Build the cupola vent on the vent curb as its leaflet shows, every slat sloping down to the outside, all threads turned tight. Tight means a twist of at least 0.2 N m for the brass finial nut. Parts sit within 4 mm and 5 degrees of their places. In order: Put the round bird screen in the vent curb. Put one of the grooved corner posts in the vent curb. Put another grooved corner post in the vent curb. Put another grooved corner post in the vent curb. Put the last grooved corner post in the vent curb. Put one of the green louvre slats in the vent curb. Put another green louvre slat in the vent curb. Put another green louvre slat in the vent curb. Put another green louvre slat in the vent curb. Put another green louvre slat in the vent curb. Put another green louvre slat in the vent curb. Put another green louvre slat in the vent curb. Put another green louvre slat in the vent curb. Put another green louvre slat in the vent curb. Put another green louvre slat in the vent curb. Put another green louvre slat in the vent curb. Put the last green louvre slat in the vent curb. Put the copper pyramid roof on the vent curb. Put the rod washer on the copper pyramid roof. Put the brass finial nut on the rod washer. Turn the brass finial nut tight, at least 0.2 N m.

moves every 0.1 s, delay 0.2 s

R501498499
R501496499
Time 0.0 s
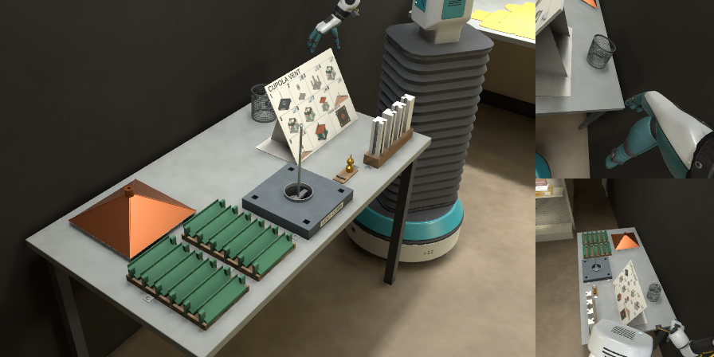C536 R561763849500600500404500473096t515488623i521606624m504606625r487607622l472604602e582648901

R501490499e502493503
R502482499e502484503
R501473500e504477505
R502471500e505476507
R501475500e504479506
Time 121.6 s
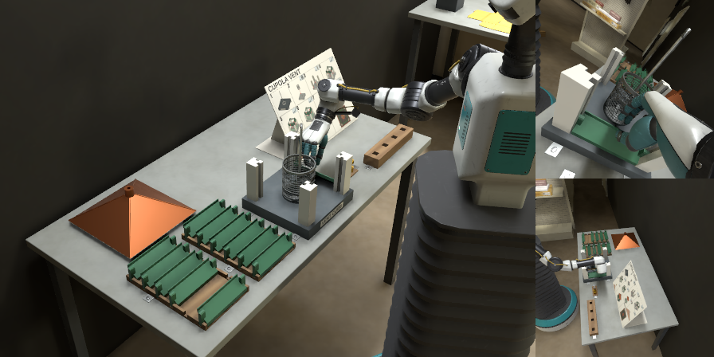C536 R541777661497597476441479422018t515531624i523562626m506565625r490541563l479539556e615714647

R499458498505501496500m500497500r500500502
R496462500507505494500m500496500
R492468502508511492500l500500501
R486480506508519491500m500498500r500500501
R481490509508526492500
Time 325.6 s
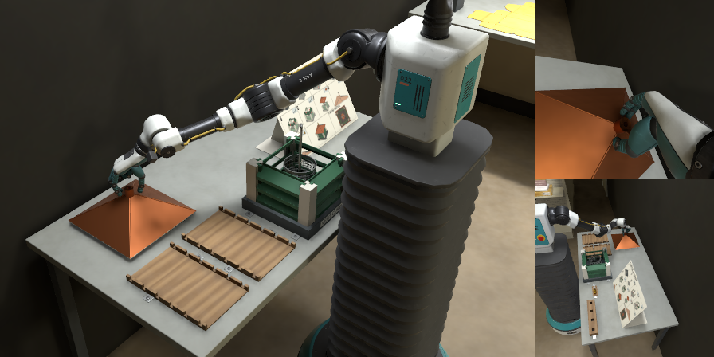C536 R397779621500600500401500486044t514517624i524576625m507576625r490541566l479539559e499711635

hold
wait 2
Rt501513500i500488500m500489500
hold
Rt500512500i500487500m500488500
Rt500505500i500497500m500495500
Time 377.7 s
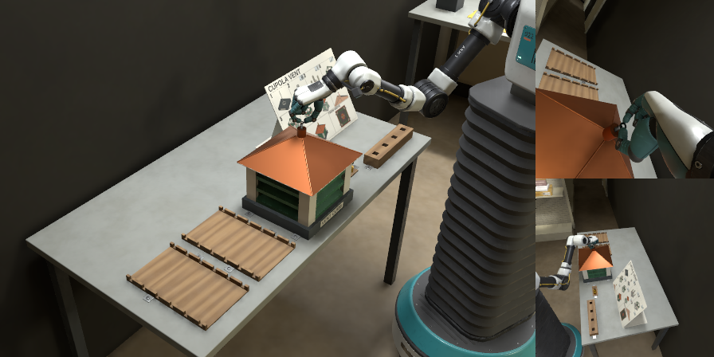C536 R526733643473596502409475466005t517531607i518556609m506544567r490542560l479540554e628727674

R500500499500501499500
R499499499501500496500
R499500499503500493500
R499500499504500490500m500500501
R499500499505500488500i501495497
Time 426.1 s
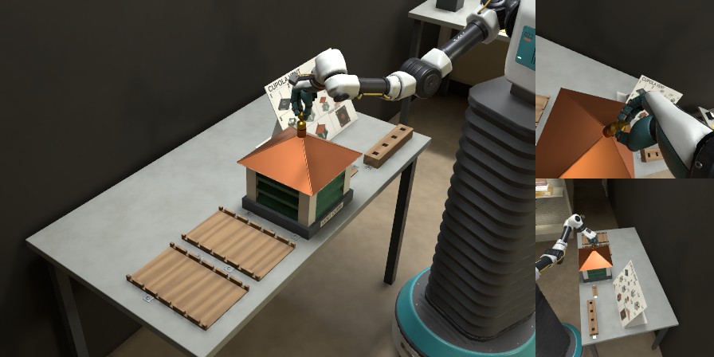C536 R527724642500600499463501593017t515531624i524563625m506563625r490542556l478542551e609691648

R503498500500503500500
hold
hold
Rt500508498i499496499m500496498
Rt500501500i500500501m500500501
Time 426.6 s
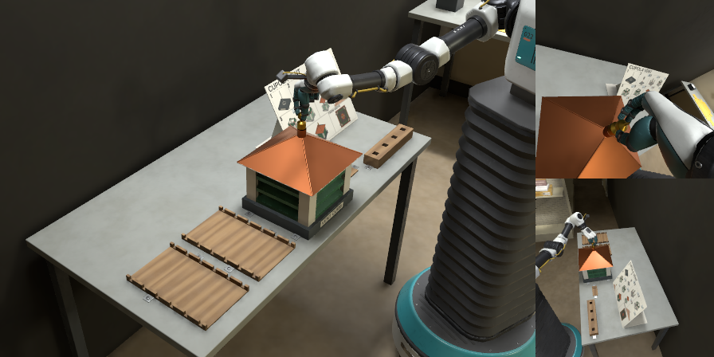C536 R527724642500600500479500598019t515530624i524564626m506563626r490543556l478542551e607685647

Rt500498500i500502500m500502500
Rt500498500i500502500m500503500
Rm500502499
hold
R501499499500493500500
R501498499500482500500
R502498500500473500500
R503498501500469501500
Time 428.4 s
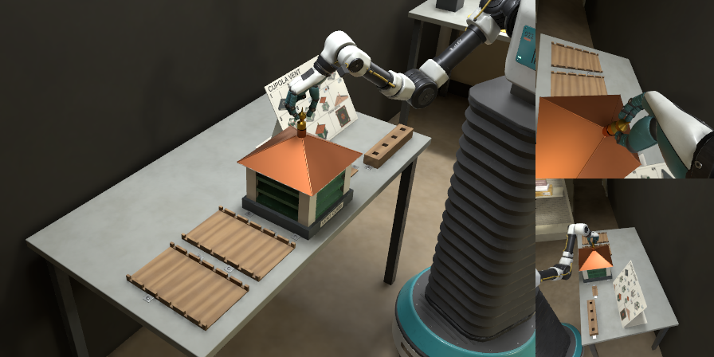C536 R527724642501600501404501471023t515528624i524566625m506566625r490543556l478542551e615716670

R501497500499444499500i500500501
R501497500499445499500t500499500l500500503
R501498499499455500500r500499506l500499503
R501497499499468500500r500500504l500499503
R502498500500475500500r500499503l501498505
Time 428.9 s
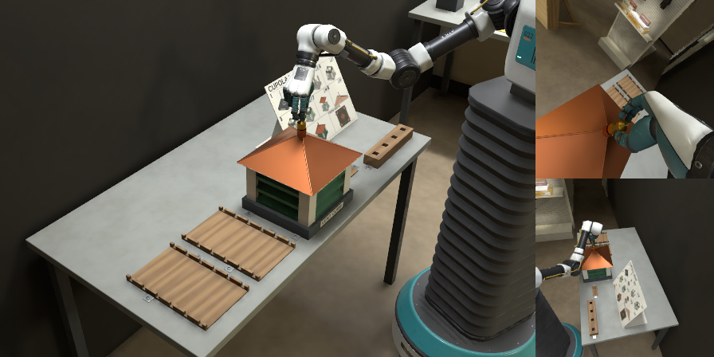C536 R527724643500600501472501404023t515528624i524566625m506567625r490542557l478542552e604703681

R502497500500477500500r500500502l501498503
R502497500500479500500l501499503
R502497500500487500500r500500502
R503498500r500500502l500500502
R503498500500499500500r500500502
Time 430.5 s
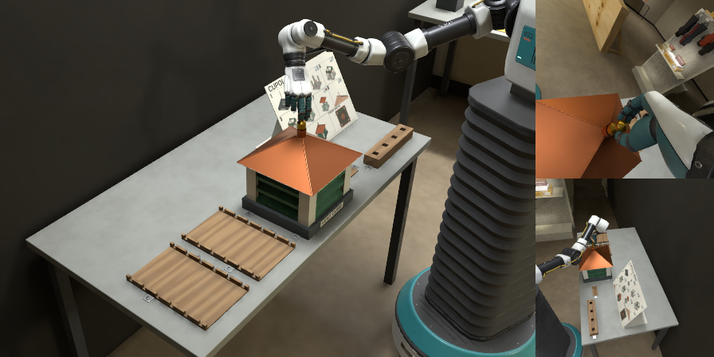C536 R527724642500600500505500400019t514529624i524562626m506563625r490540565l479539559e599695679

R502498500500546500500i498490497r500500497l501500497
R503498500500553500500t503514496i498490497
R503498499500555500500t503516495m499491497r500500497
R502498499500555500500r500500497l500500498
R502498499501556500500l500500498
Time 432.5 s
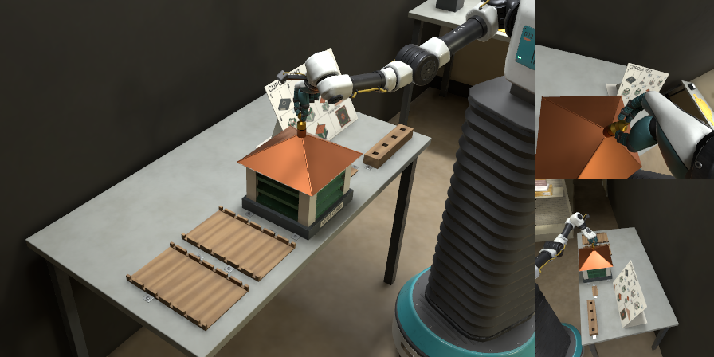C536 R527724642500600500479500598018t515530624i524562626m506562625r490544556l478542551e607685647

Rt501508498i499495499m500497499
Rt500499500i499500500m499500500
Rt500497500i500502500m500502500
Rt500497500i500503500m500503500
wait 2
R502498499500493500500t500501500i500501500
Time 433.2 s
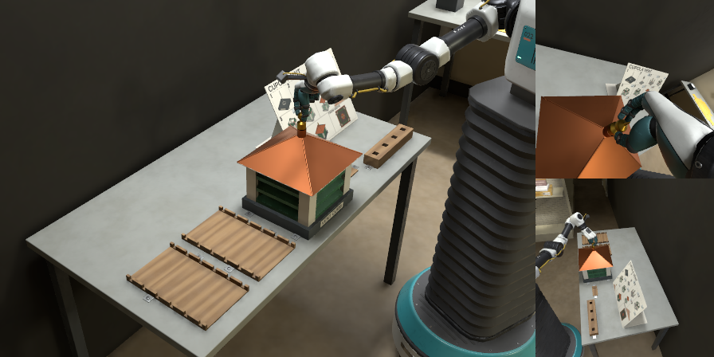C536 R527724642500600500479500598023t515527624i524565626m506565625r490544556l478542551e608686647

R501498499500482500500i500501499r500499502l500499501
R502499500500474500500r500498506l501498505
R502498501500470500500r500498506
R502498501500463500500
R502498500500454500500r500498503l500500503
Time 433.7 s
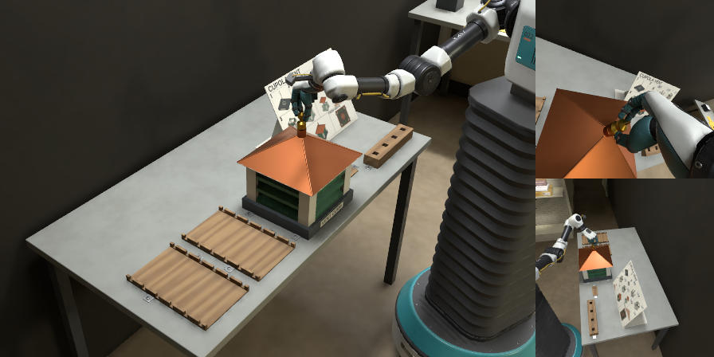C536 R528724642501600500449501586023t515528624i524566625m506566625r490542560l479540555e612698650

R502498500500447501500t500499500m500501500r500499503
R502498501500445501500r500499503
R502498501500445500500l500500502
R501498500500445500500r500500502
R501498500500445500500i499499500r500500501
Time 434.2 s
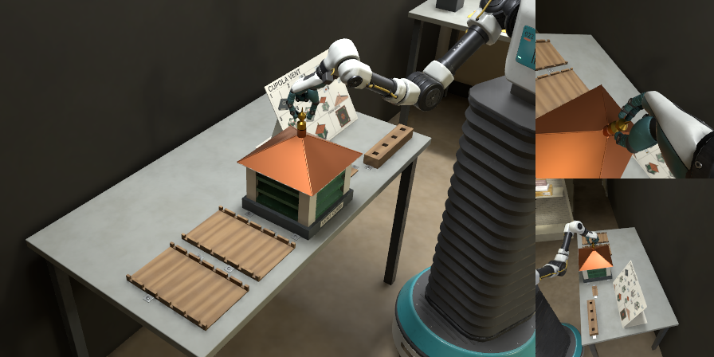C536 R528725643501600500402501522025t515527624i524567625m506567625r490540564l478540557e618713659

R501498500500444500500l501499501
R501497500499444500500
R501497500499444500500
R501498500499445499500
R501498500499445499500
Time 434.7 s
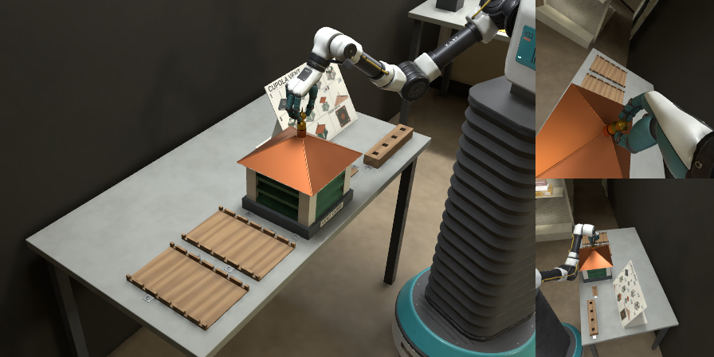C536 R527725643500600501429501430025t515527624i523566625m506567625r490540566l479539559e612714677

R501497499499453499500
R502497499499465500500
R502497500500474500500
R502497501500476500500
R502497500500479500500
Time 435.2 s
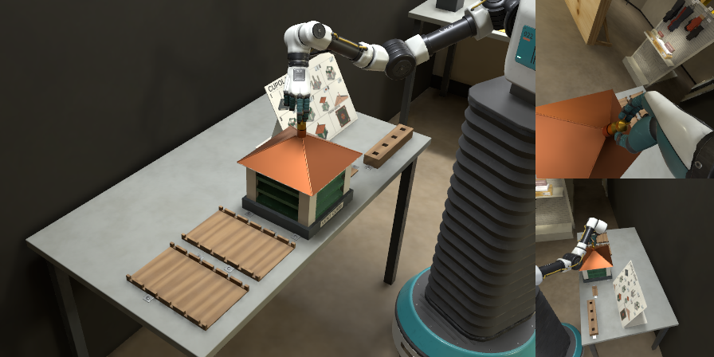C536 R527725643500600500501500400025t515527624i523566625m506567625r490540566l479539559e600697679

R503498499500487500500
hold
hold
Rt500501500m500499500
R502497501t500505500i500496500m500495500
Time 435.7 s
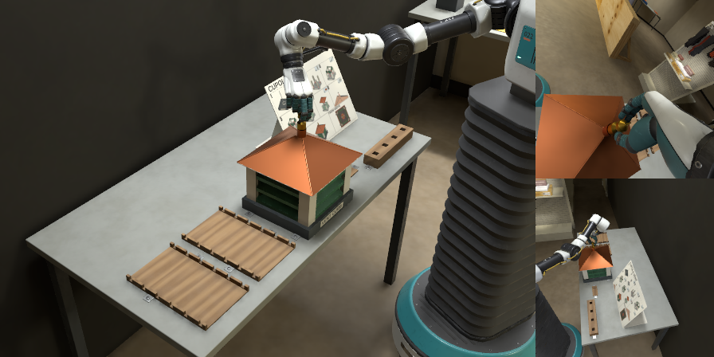C536 R527725642500600500526500403025t515527624i523566625m506567625r490540566l479539559e596683674

R501497501500502501500
R501497500500510501500i500496500m500495500
R502498500500518500500i500499499m500498499
R503498501500523500500t501509498i499496499m500496498r500500498l500500498
R503498500499524500500t502516495i499493498m499493497r500500497
R502498500500530500500t502517494i499491497m499491496l501500497
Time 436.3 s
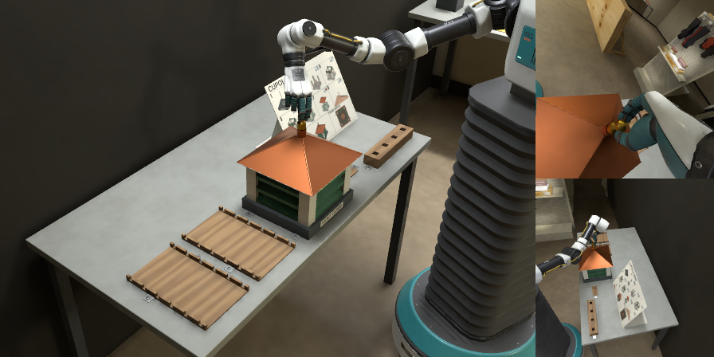C536 R527724643500600500508500400020t514530625i524564625m507564626r490540566l479539559e599694678

R502498500500541500500t503517494i499490497m499490496r500500497
R503498499500551500500t502516495m500490496r500500497l501501497
R503498499500554500500
R502498499500555500500r500500497l500500498
R502498499500556500500t503516495r500500497l500500498
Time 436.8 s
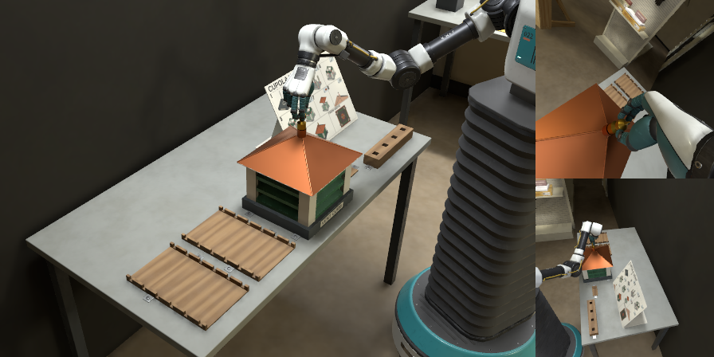C536 R527724643500600500442500419017t514532624i525564625m506563625r490540561l479540555e610712680

R502498499501556500500
R502498499501556500500
R502498499501556500500r499501498l500501498
R501498499501556500500
R501498499501556499500
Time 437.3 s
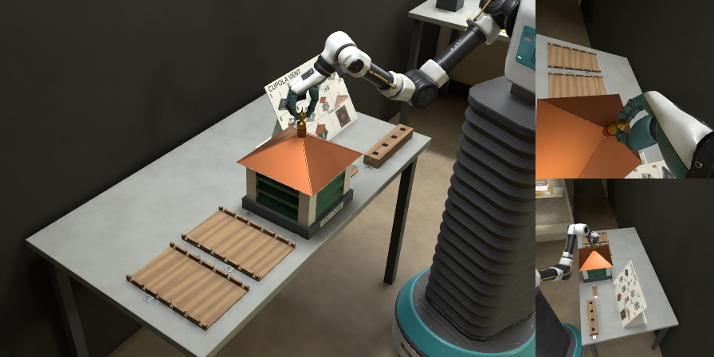C536 R527724643500600499400500504017t515532624i525563625m506563625r491540558l479540553e618715662

R501498499501555500500r500502499l500501499
R501498500501550500500
R501498500501541500500
R501498500500533500500
R501498500500530500500
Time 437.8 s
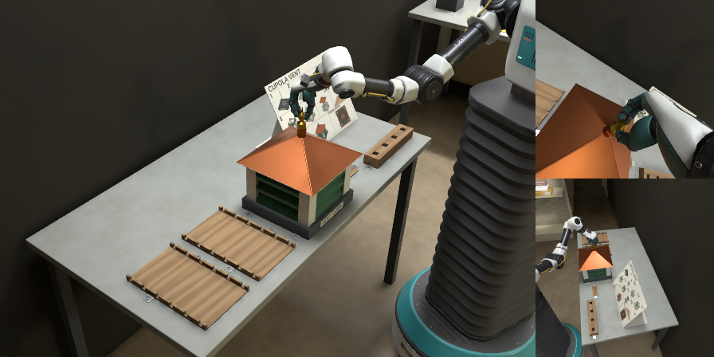C536 R527724642500600500444500583017t515531624i525563625m506562625r490542556l478542551e612698650

R502498500500523500500t505517494m500492497r500501500
R502498500500511500500
hold
hold
Rt504514496i498494498m499494497
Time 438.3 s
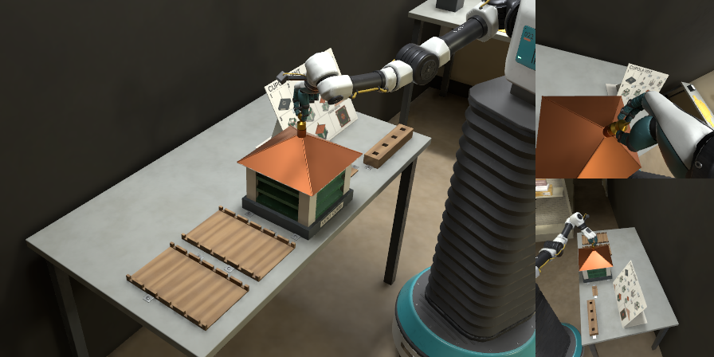C536 R527724642500600500479500598017t514531624i525562625m507563625r490543556l478542551e607685647

Rt501505499i499498499m500498499
Rt500499500i500501500m500501500
R502497501500501500500t500497500i500503500m500503500
Rt500495500i500505500m500505500
R502498500t501494500i500507500m500507500r500498503l500499504
Rt502495500i500505500r500497504l500499503
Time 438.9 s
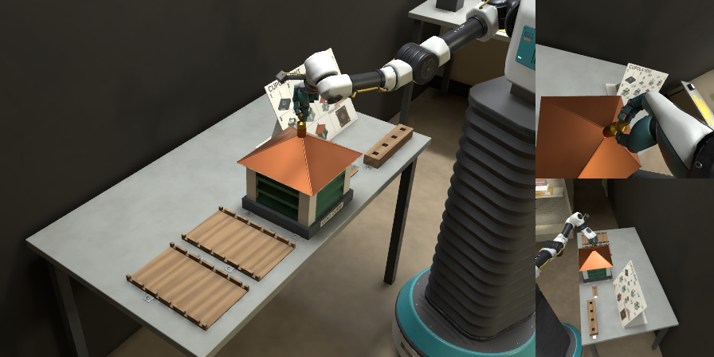C536 R527724642500600500479500598024t513527624i524565625m506565625r490543556l478542551e607684647

Rt501498500m500503500r500498506l501498506
R502498499500498500500t501500500i499501500l500499503
R502499499500488500500r500500503l500500503
R503501500500477500500r500500502l500500502
R503502500500471500500r500500502
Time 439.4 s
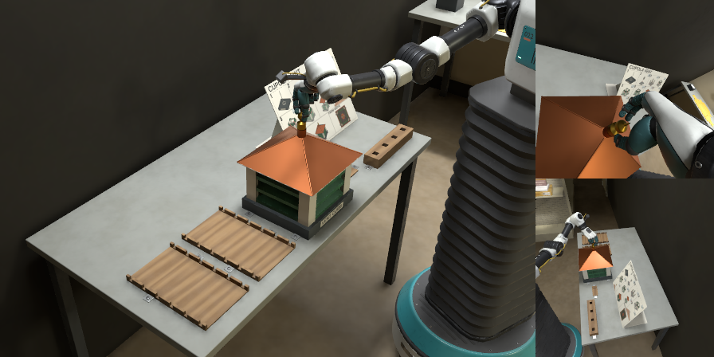C536 R527724642500600500473500596033t515523624i524570625m506571625r490540563l478540557e608687648

R502502500500465501500r500500502
R502503500500457501500r500500502l500500501
R503504500500452500500
R502503500500450500500
R501503500500449500500l501500501
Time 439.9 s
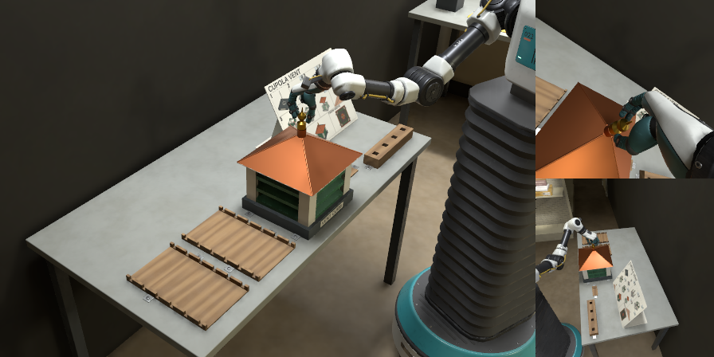C536 R528727642501600500418501558032t515523624i523570625m506571625r490540565l478540559e617709655

R501503500500449501500
R502503500500449501500
R502503500500450500500
R501503500500449500500
R501503500500449500500
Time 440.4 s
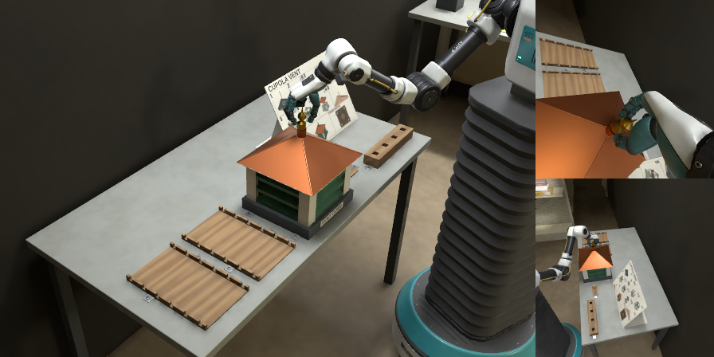C536 R528729642500600501404500472032t515523624i523570625m506571625r490540566l479540559e617718671

R502504501500450499500
R501503501499450499500
R501501500499462499500
R501499500499482500500
hold
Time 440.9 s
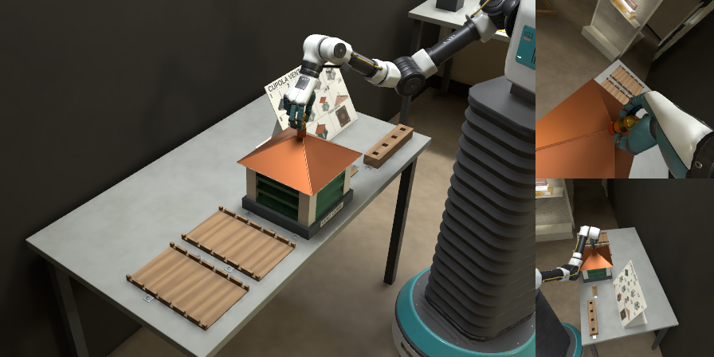C536 R527732643500600501458500409032t515523624i523570625m506571625r490540566l479540559e608710682

hold
hold
R502499500500500499500t500505500i500496500m500495500
hold
Rm500495500
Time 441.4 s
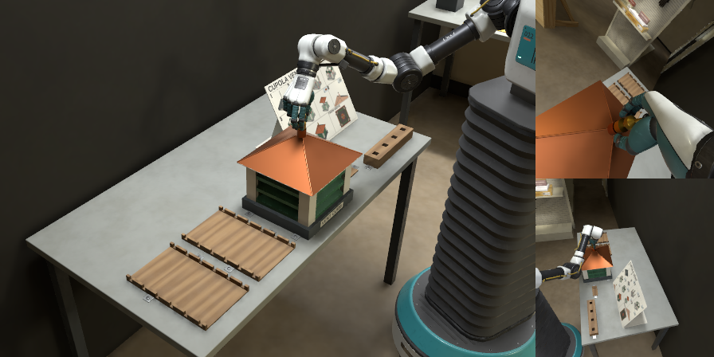C536 R527732643500600500462500408031t515524624i523570625m506570625r490540566l479540559e607709683

Rt500504500i500496500m500495500
R502498499t500503500i500496500m500499500
Rt500504500
Rt501505499i500499500m500496499
R502498500500503500500t502515495i499494498m499491496r500500498l500500498
R502499499500521500500t502519493i499492497m499489495r500500497
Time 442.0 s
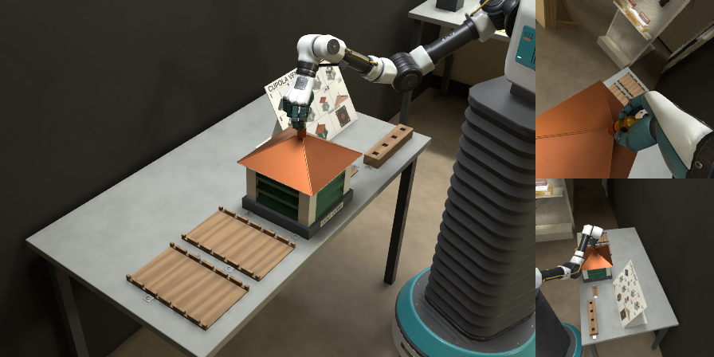C536 R527732643500600500462500408022t515529625i524565625m506566626r490540566l479540559e607709683

R502499499500540500500t502518494i499491497m499490496l500500497
R502498499500551500500t503520493i499490497m500489496r500500497
R502498499500553500500t505523492i498489497m500487496r500500497l501500498
R501498499500553501500t505525491i498488497m500486495l501501498
R501498499501553501500t505526490i497487496m499485494r500500497l501501498
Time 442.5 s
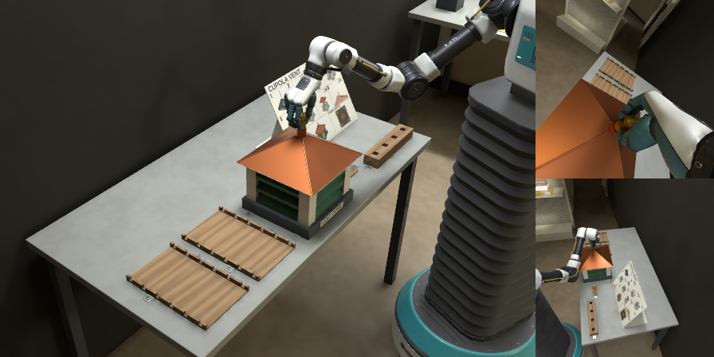C536 R528732643501600500418501443018t513531624i524564625m506564625r490540562l479540556e616718676

R502498499501553500500m499486494l500500498
R501498499501553500500r500501497l500500498
R501498500501554500500
R501498500501550500500t507527490l500501498
R502498500501532500500r499501498
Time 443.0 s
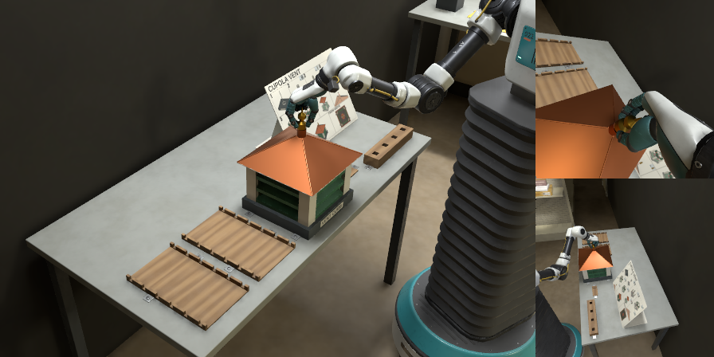C536 R527732642500600499405501532018t513531624i523564625m505564625r491541558l479540553e619714658

R502498501
hold
Rt510527489r500502499l500501499
hold
Rt505514496i499494498m500492497r500501500
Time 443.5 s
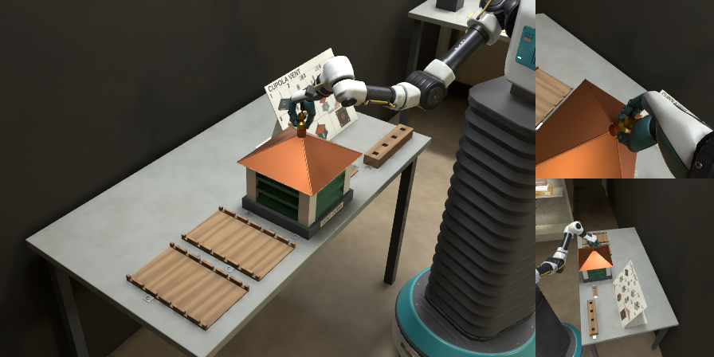C536 R527732642500600499424500565018t511531624i523563625m506564625r490542556l478542551e618709654

Rt499500500i500499500m500499500r500499500l500499501
Rt500498500i500502500m500502500
Rt500496500i500504500m500504500r500499500
Rt501494500i500507500m500507500r500499502l500500502
Rt503494500i500508500m500505500r500499506
Rt503496500i500503500l501498505
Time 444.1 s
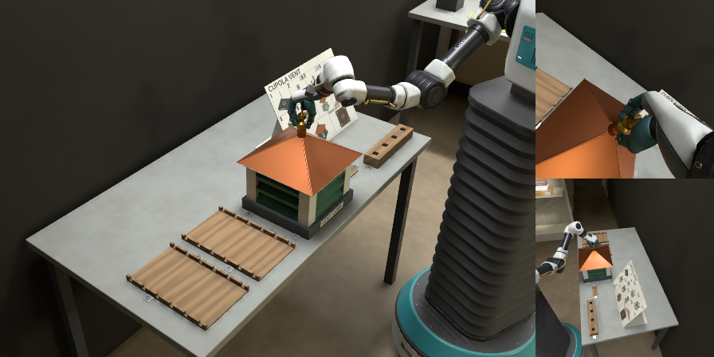C536 R527732642500600500424500565024t511527624i524566625m506567625r490542556l478541552e617709654

Rt503499500r500499503l501499503
R502498499500490500500r500500502l500500503
R502498499500471500500r500500502l500500503
R502498501500457500500r500500502l500500502
R502498501500452501500r500500502
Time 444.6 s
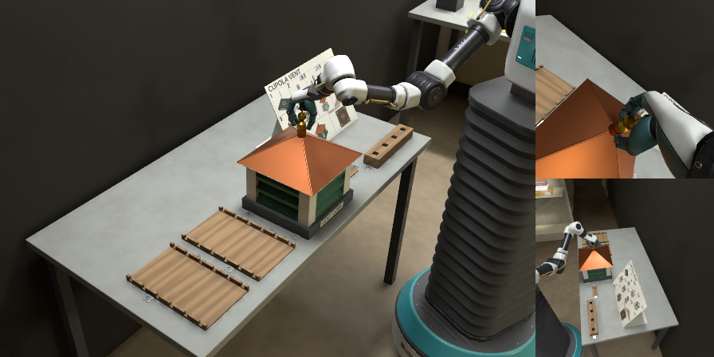C536 R527732642501600500418501557033t515523624i524570625m506571626r490540562l478540556e618710655

R502498500500451501500r500500502l501500501
R501498500500450500500r500500502
R501497500499451500500
R501498499499451500500l500499501
R502498499499462500500
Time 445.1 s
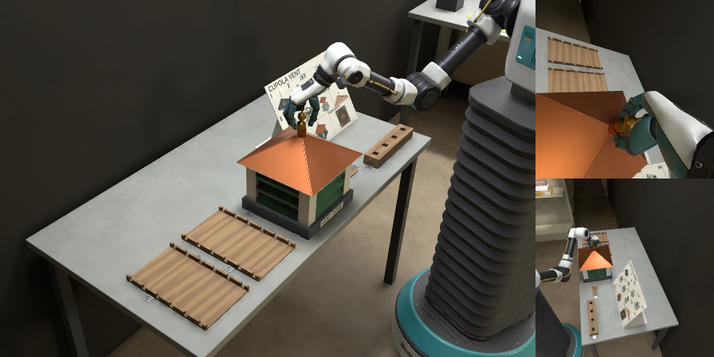C536 R527732642501600500406501467033t515523624i524570625m506571626r490540565l479540559e618719672

R502497500499481500500
R502497500499494500500
hold
hold
Rt500504500i500496500m501495499
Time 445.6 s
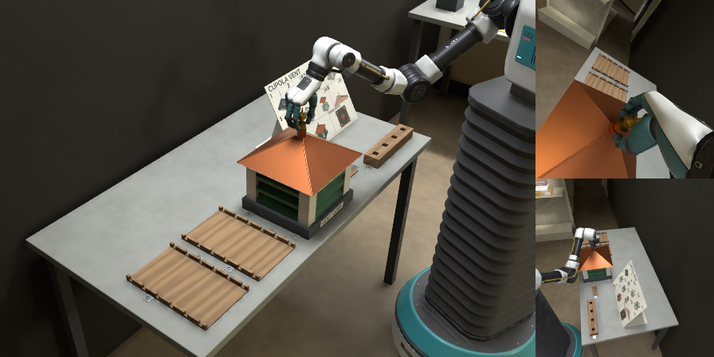C536 R528732642500600500423500436033t515523624i524570625m506571626r490540566l479539560e614717679

R500499500
Ri500496500m500495500
Rt500503500i500496500m500496500
R502498499t500503500i500496500m500496500
Rt500503500i500496500m500499500
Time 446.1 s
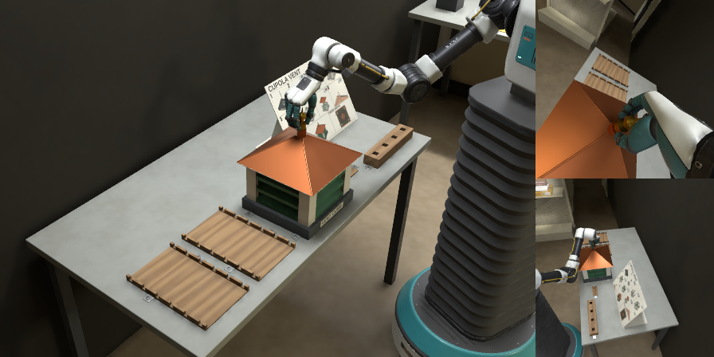C536 R527732642500600499423500436025t515527624i524566625m506566625r490540566l479539560e614717679

R502498500501500500500t500504500i500498500m500501500
R502498500t501508498i499496499m500495498r500500499l500500499
R502498499500502500500t502518494i498492497m499489496r500500497l501500497
R502498499500504500500t502518494i498491497
R502498500500505500500t502518494i499490497m499489496r500500497
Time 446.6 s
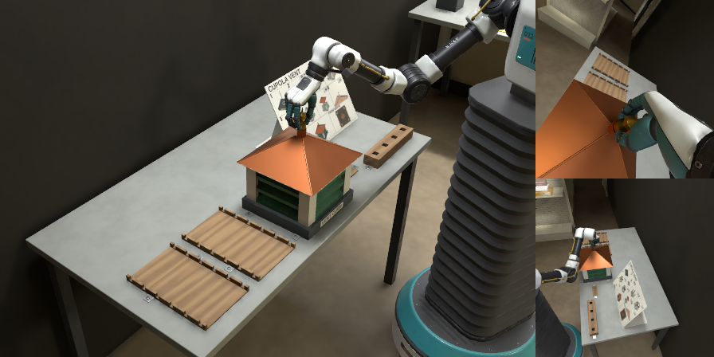C536 R527732642501600500423501436020t515530624i524564625m507565625r490540565l479539559e614716679

R502498500500506501500r500500497l501500497
R502498500500506501500t503520493i499489496m500488495
R502498500500505500500t503523492i498488496m500487495r500500497
R501498500500505500500m500486494r500500497l500500498
R501498500500506500500t504524491l500500498
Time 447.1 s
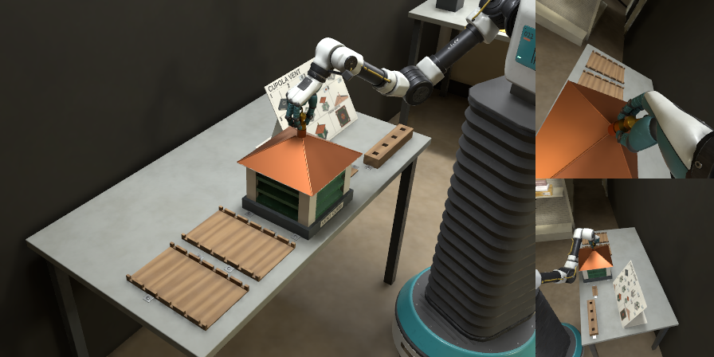C536 R527732642500600500417500444018t514531624i525562625m506564625r490540561l480539555e615718678

R502498500500505500500t505526490i497488496m500486494r500501498
R502498500500505500500r499501498l500501498
R501498500500505500500
R501498500501506500500
R502498500501506500500t507526490r500501499l500501499
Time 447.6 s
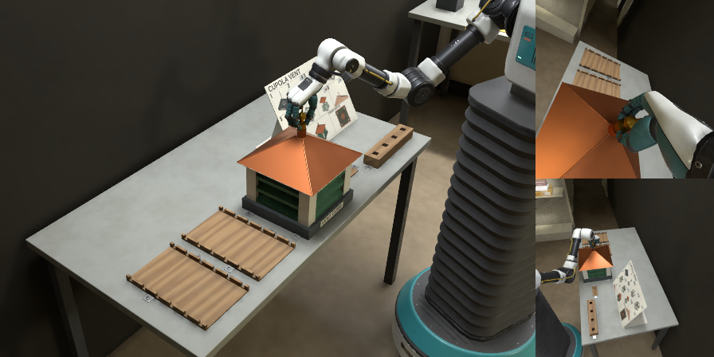C536 R527732642500600499412500452017t513531624i524562625m507564625r490541557l479540552e616718676

R501498500500506500500
R501498500500505500500
R501498500500505500500t509526490r500502499l500501500
R501498500500506500500
R501498501500506500500
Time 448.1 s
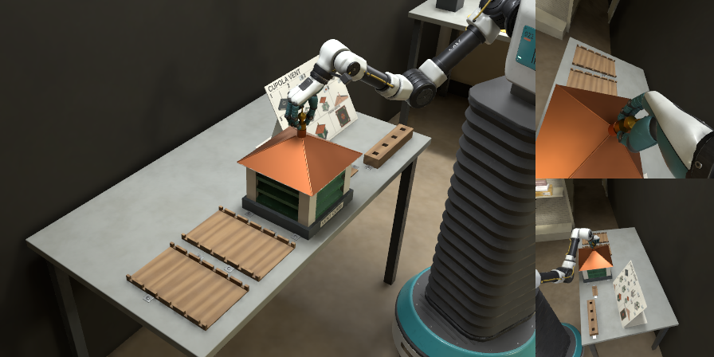C536 R527732642500600500408500461017t512531624i524561625m507564625r490542556l478541551e617719674

R501498501500506500500
R501498501501506500500
R502498501501506500500t511526490i497488496m498485494
R502498501500506500500
R501498501500506500500
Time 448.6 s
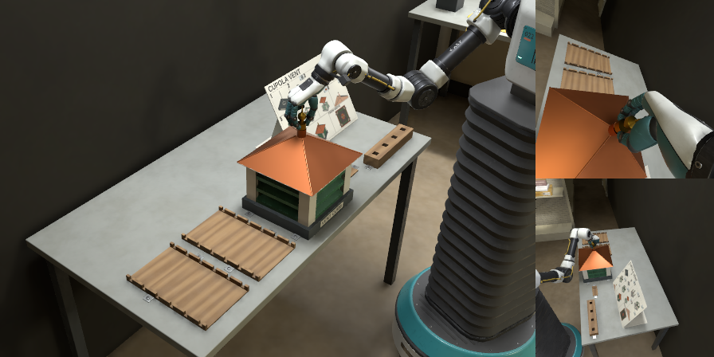C536 R527732642501600500405501470017t511531623i525561625m507564625r490543556l478542551e618719672

R501498501500506501500t513526490i497487495
R501498501501506501500
R501498501501506500500
R501498500500506500500
R501498500500507500500
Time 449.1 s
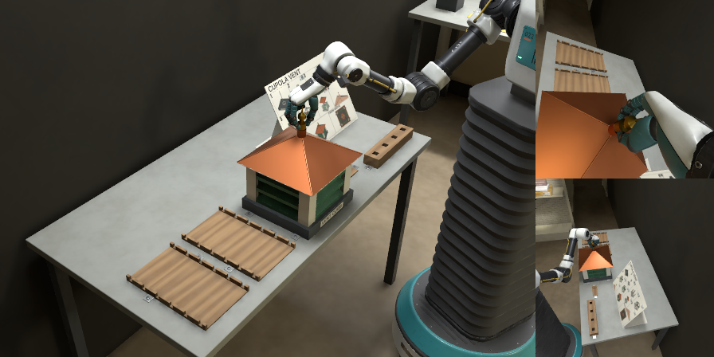C536 R527732642500600500402500478016t512531623i525561625m505563625r490543556l478542551e619719670

R502498501500507500500
R501498501500506500500t514526489i496487495
R501498501500506500500
R502498501501506500500
R501498501501507500500
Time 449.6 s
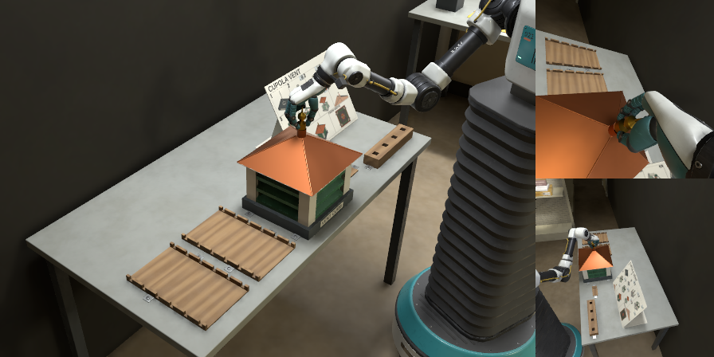C536 R527732642500600499401500488016t512531623i525561625m505563625r490543556l478542551e619719668

R501498501500507500500
R502498501500507500500
R502498501500506500500t515526490i496486495
R501498501500506500500
R501498501501506500500
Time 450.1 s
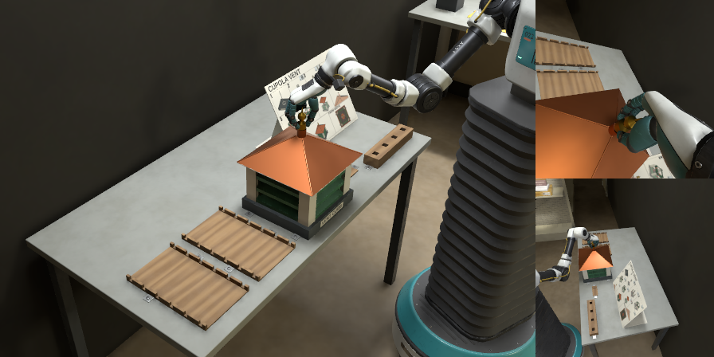C536 R527732642500600499400500497016t512531623i525561625m505563625r490543556l478542551e620719666

R502498501501507500500t516527489
R502498501500507500500
R501498501500507500500
R501498501500507500500
R502498501501507500500
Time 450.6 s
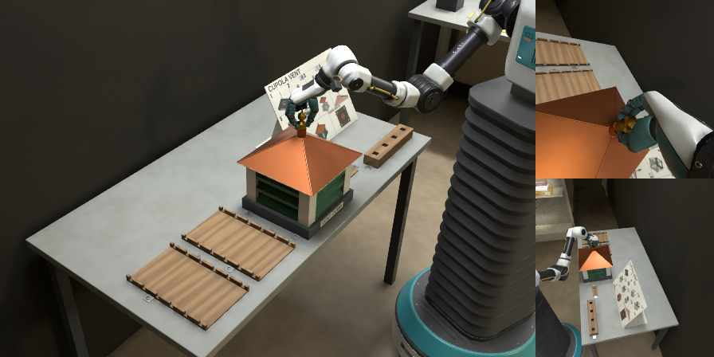C536 R527732642500600499400500506016t512531623i525561625m505563625r490543556l478542551e620718664

R502498501501507500500
R502498501500507500500t517527489i496484494
R502498501500507500500
R502498501500507500500
R502498499500506500500
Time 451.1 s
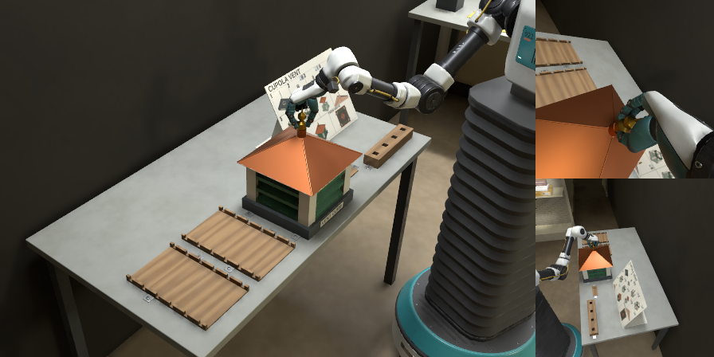C536 R527732643500600500401500516017t514531624i525562625m505562625r490543556l478542551e620717663

hold
hold
Rt512521493i497487495m500491496
Rt504507499i499496499m500497499
Rt500499500i500501500m500501500
Rt500497500i500503500m500503500
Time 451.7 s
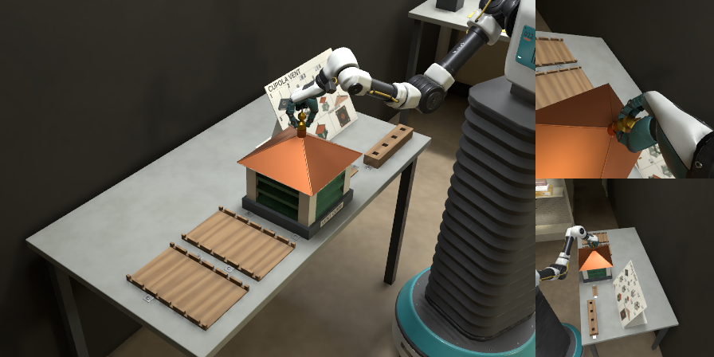C536 R527732643500600500402500521017t513530624i525563625m506562625r490543556l478542551e620717662

Rt501495500i500505500m500505500
Rt503493500i499507500m500507500r500498504l500499504
Rt502495500m500507500l500499503
Ri499503500m501503500r500498507l501498506
R501498500500497500500t501500500r500500504l500499503
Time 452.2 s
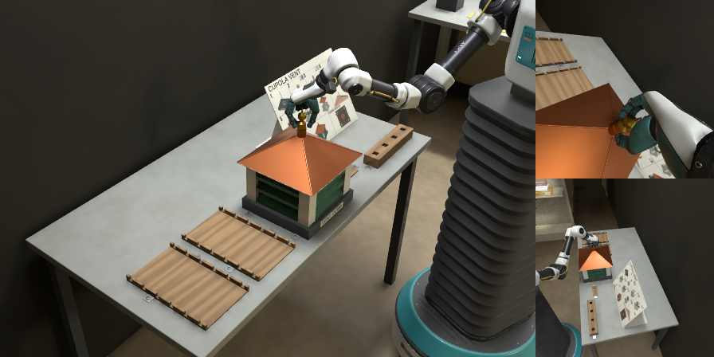C536 R527732642500600500402500521030t514524624i524569626m506569625r490542558l478541553e620717662

R501498500500478500500i500499500r500500503l500500503
R502498499500457500500r500500502l500500502
R502498500500445500500r500500502
R502497500500446500500r500500502
R502497500499465501500r500500502l501500501
